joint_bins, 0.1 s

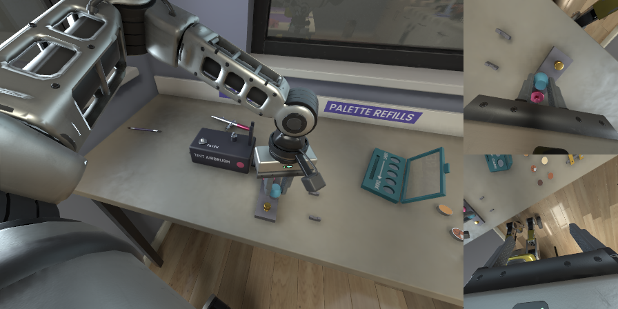R joints -8 131 34 108 -44 95 -144, 334 -281 315, 0 0 -100, 0 -100 0, 110. L joints 109 27 -119 112 99 -65 114, 384 87 41, 0 0 -100, -58 82 0, 27. Torso joints 392. Base. Head 31 45. Camera 110 42 408, 61 37 -70, 52 -86 0

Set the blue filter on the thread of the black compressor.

128 128 128 128 128 128 128 255 128 128 128 128 129 128 128 54 128 128 128 128 128 128
